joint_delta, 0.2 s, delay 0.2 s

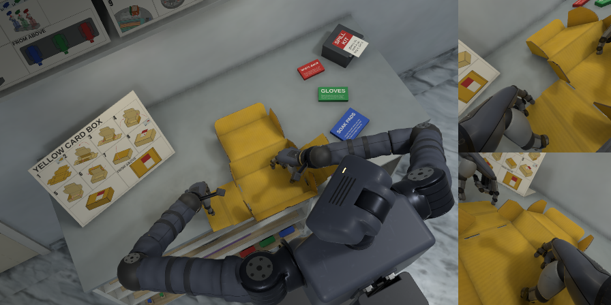R joints 40 38 -81 106 21 -47 64, 441 -36 867, -9 23 -97, 93 37 0, 46, tips 14 4 124, 15 86 126, 6 44 73, -10 40 65, -21 40 58. L joints 71 59 -112 103 52 -30 57, 461 236 880, -24 -16 -96, -95 24 20, 47, tips 15 -4 124, 15 -88 126, 6 -43 74, -10 -40 66, -21 -39 59. Torso joints 831. Base. Camera -132 300 2530, 40 -11 -91, -45 -89 -9

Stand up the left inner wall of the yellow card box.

R493494498480495514499499t501501500i499501500m500500500r500500500l499500499 L494579500575391574496500t500500500i500499499m500500500r500500500l500500500 B500500500
